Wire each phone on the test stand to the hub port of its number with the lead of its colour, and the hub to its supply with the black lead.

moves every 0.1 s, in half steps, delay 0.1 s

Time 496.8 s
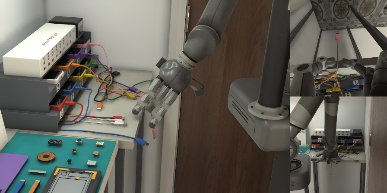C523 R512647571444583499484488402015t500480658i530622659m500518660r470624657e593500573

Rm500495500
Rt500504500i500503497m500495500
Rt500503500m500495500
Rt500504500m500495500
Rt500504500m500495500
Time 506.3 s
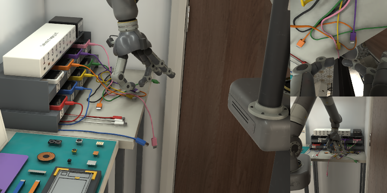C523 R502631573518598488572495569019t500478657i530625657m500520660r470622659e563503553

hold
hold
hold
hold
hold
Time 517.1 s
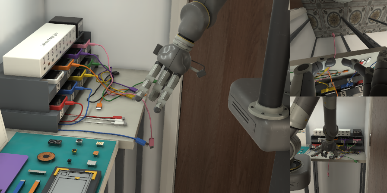C523 R515640565453588488484478404015t500480658i530621660m500518660r470624657e605500575

R486544497
R485530495
R489518497
R496508500
hold
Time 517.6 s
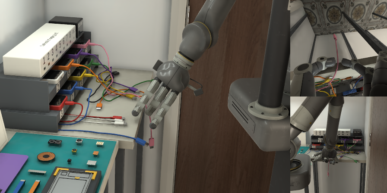C523 R512649565450586489485479403015t500480658i530621660m500518660r470624657e597505581

R500500500
hold
hold
Rt500502500i500504497m500498500
Rt500505500m500494500
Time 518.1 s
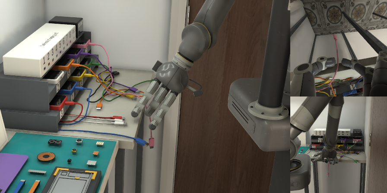C523 R512649565450586489485479403015t500480658i530622660m500518660r470624657e597505581

hold
Rt500504500m500494500
Rt500504500m500494500
Rt500504500m500494500
Rt500504500
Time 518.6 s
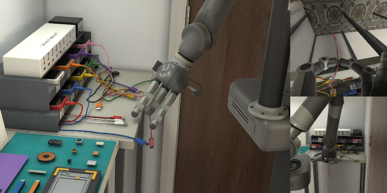C523 R512649565450586489485479403000t500486658i530625657m500509661r470624657e597505581

Rt500504499m500494499
Rt500505499m500494499
Rt500505499
Rt500505497i500498501m500492495r500499501
Rt500510493i500494505m500483488r500494505
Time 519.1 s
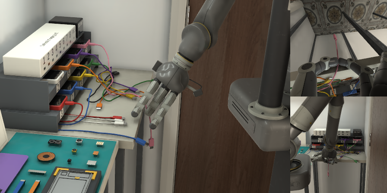C523 R512649565450586489485479403000t500488659i530624657m500508662r470624657e597505581

Rt500515489i500493506m500475482r500493506
Rt500516489i500492506m500475481r500492506
Ri500492506m500476483r500492506
R501494497499502498500t500515490i500492506r500492506
R500486493500502496500i500492505r500492505
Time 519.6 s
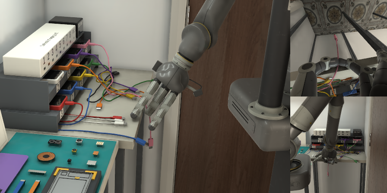C523 R512649565450586489484479404000t500489658i530613666m500506661r470613666e597505580

R500480488500500493500i500492505r500492505
R500476486501500490500i500492505r500492505
R501476487500502488500i500492505r500492505
R501478490500502488500i500492505r500492505
R500486493i500493503
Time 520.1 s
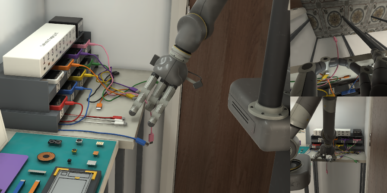C523 R512643562458590490481481404000t500489658i530601674m500506661r470601674e595497568

hold
Ri500497501m500476482r500499500
Ri500498501
hold
Rr500498501
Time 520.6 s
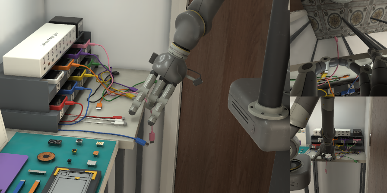C523 R512642561459591490481481404000t500489658i530595676m500506661r470598675e595497567

Rr500497501
hold
Rr500498501
hold
hold
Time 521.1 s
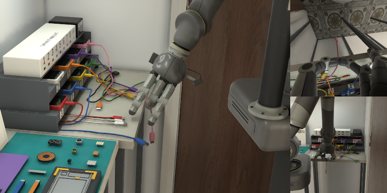C523 R512642561459591490481481404000t500488659i530595676m500506661r470595676e595497567

R497496492500500496500
R495490484499500491500
R492488479498500489500
R489486474499500487500
R482486471497498483500
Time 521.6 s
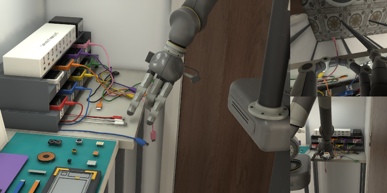C523 R511640557466593489479481404000t500488659i530595676m500507661r470595677e590494560

R474486469497494483500
R470492474497492483500
R465494477496492486500e457510492
R459496483497492488500
R456498490498490489500
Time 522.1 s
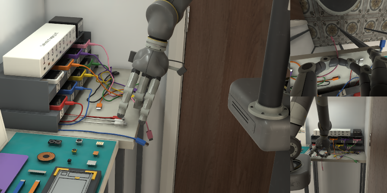C523 R502638550481597485483481403000t500488659i530595676m500507661r470595677e580496556

R456500497498492489500
R454500498499494491500
R455500500500494493500
R456498502501496494500
R455500504501496494500
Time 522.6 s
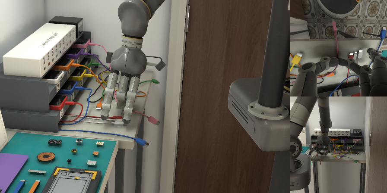C523 R490638549490598483488482402000t500488659i530595676m500507661r470595677e569502558

R457500503502496496500
R461500501502496496500
R466500502502498496500
R473500503502498496500
R481500503
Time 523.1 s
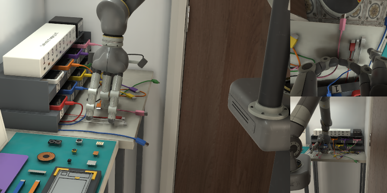C523 R480638550495599485490484402000t500488659i530595676m500507661r470595677e560507559

R490500499
R497500499
hold
hold
hold
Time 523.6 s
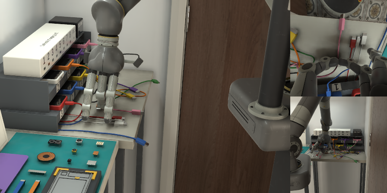C523 R479638550495599485490484402000t500488659i530595676m500507661r470595677e559508559

R496500500
R491502501
R489502502
R491502501
hold
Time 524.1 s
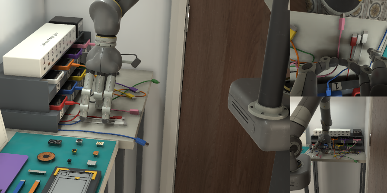C523 R477638550495599485491484402000t500488659i530595676m500507661r470594677e558509559

R497500499
hold
hold
Rr500501499
Rt500508493i500508496m500485488r500508496
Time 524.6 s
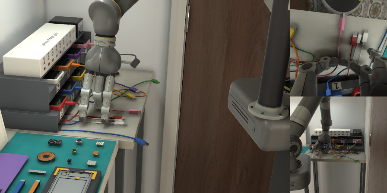C523 R476638550495599485491485402000t500488659i530595676m500507661r470594677e558509559

Rt500495497i500519489m500504496r500520488
Rt500485501i500522486m500517499r500523486
Rt500483502i500519487m500520500
Rt500485502i500513491m500518501r500519485
Rt500493500i500508494m500507500
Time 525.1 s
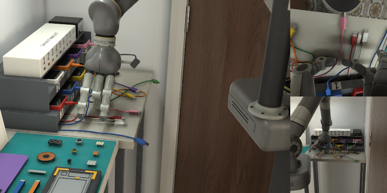C523 R476638550495599485491485402027t500474659i530620661m500524660r470619662e558509559

Ri500505496r500507494
Rt500500499m500499500r500501500
hold
Rt500501500
hold
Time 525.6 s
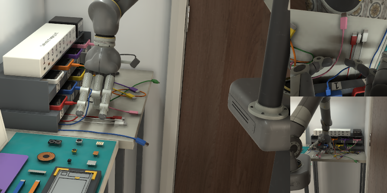C523 R476638550495599485491484402031t500472658i530625657m500526660r470625657e558509559

R501500502
R502500503
R500500504
R500500504
R500500504
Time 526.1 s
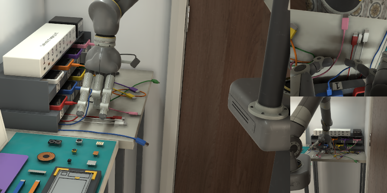C523 R476638551495599485491484402030t500472658i530625657m500526660r470624658e558510560

hold
R501498502
hold
hold
hold
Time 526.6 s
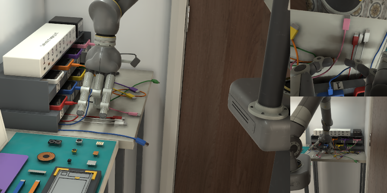C523 R476638552495599485490484402030t500472658i530625657m500526660r470624658e558509560

hold
hold
hold
R508500502t500495500m500505500
R515500502t500494500m500506500
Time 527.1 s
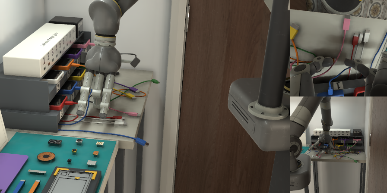C523 R477638552495599485490484402032t500472658i530625657m500526660r470624658e559509560

R522496501
R526494500
R529492498
R532488494
R527478495499500503500
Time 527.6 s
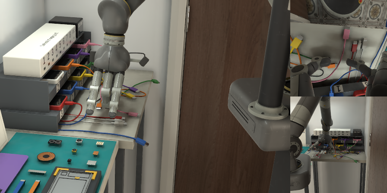C523 R484637551495599485491484402042t500467658i530625657m500532660r470624658e564505559

R519470497501500506500
R514468496501500506500
R511470495500500504500
R508474497500500504500
R506480499500500504500
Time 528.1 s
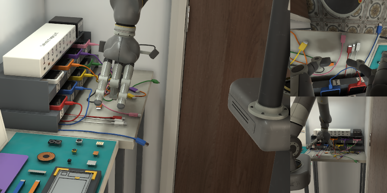C523 R488629550489598486491485402042t500467658i530625657m500532660r470624658e573499555

R504488500
hold
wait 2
R500500500
hold
hold
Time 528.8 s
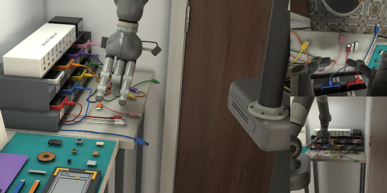C523 R488627550488598486492485402042t500467658i530625657m500532660r470624658e574498555

R508494497498520501500t500507500m500492500
R516486495499542503500m500488500
R522480493502558503500
R525480491504568502500m500495500
R525480491503574501500t500502500m500497500
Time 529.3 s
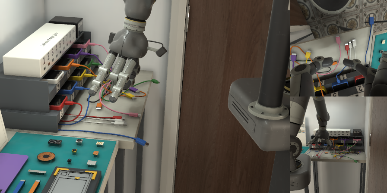C523 R493624549482598493452485413025t500473658i530625657m500521660r470624658e580492545

R525480491500576500500t500502500
R527482490496578498500t500503500r500501499
R527486490492586495500t500505500
R527488490490590495500t500502499i500499501m500496499r500500499
R527492490488592496500i500500499m500499500r500501499
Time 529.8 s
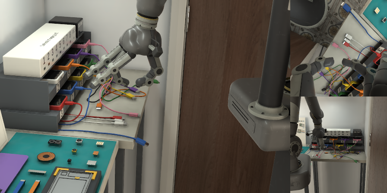C523 R500619547483599503405485475019t500477658i530625657m500519660r470623659e587488534

R525496491491588496500t500502499i500498502m500496499r500500499
R521504492495580496500t500502501i500501499m500502501r500505496
R515506493499574494500t500501501
R512510493501574490500r500503497
R510516494503576486500r500503497
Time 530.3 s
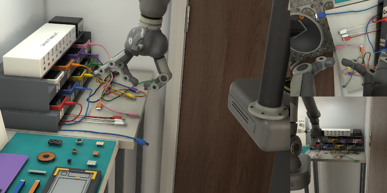C523 R505620545493599509414489550018t500478658i530623659m500519660r470623659e586488530

R508522495505580482500r500503497
R506526494504582483500i500503497
R504530495503578486500e441522497
R502530499504568488500r500504496
R499528498504558491500
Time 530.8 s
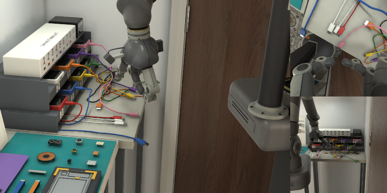C523 R507627544515598510469495595018t500478658i530622659m500519660r470622659e571494530

R500524500503544493500
R502516499500530496500
R500508500499516498500
hold
hold
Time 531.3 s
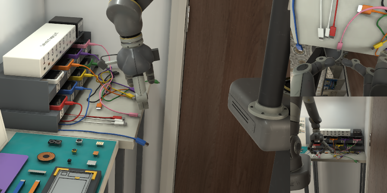C523 R507631544521598506494495600018t500478658i530622659m500519660r470622659e565497531

hold
hold
R487506501498498501500
R472514504498498504500
R465520505498500504500
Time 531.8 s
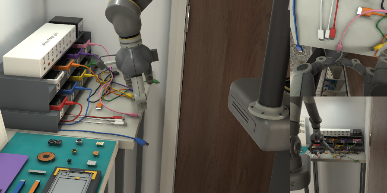C523 R504633544519598505493496600018t500478658i530622659m500519660r470622659e563498532

R468522506498500504500
R478526502498500504500
R489528502
R497524499
R498516501
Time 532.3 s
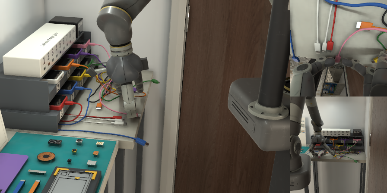C523 R499640545518598504494497600018t500478658i530622659m500519660r470622659e557502534

R494508501
R489502502
R491500501
hold
hold
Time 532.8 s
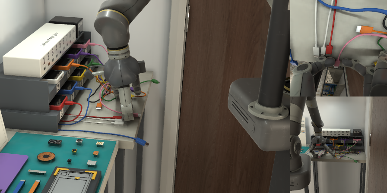C523 R497641545517598504494497600018t500478658i530622659m500519660r470622659e555503534

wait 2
Rt500505500i500502498m500495500r500503497
R502500499
Rt500505500m500495500
Rt500501499m500498499r500503497
Rt500503498i500501499m500495497r500501499
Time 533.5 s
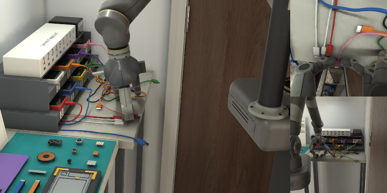C523 R498641545517598504494497600011t500482659i530621660m500516661r470621660e555503534

Ri500499500m500494497r500499500
Ri500499501m500495498r500499501
Rt500503498i500499501m500495498r500499500
Rt500504498i500499501m500494497r500499500
Ri500495504m500493497r500496503
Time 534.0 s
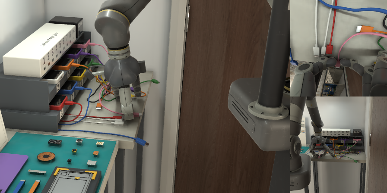C523 R498641545517598504494497600009t500482658i530619662m500514660r470617663e555503534

Rt500503499i500493505m500496498r500492506
Rm500495498
Ri500494504r500493505
R502504499t500504498i500492505m500494497r500495503
R502506499i500492505r500495503
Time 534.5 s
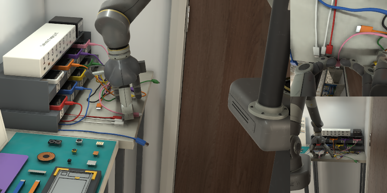C523 R498641545517598505494496600009t500482658i530616665m500514660r470608670e555503534

R502506499r500496503
R502508499i500492505m500493497r500495503
Rr500497502
Ri500492505r500501499
Rr500501499
hold
Ri500492505r500498501
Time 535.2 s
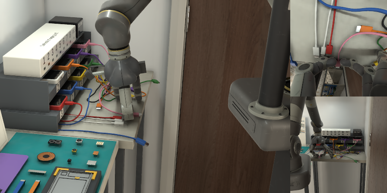C523 R498641545517598505494495600009t500482658i530614665m500514660r470602673e555503533

Rr500497502
Rt500508496m500488494r500499500
Rt500512493m500482489r500501499
Ri500492505m500481489
Rt500513493m500480488r500499500
R502506499r500497501
Rt500513492m500479487r500496502
R502504499
R502498499t500514491i500492505m500477486r500497501
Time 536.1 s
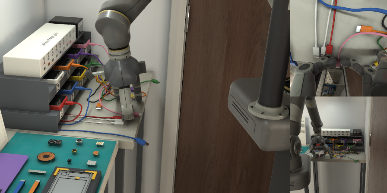C523 R498641545517598505494495600009t500483658i530613666m500514660r470599674e556503533

R502490499
R503484498t500515491i500492505r500497501
R504480502501496497500t500514492i500492505m500479487r500497501
R504478507508490495500t500511494i500492505m500484491r500496502
R503480505513488494500t500507496i500491504m500488494r500496502
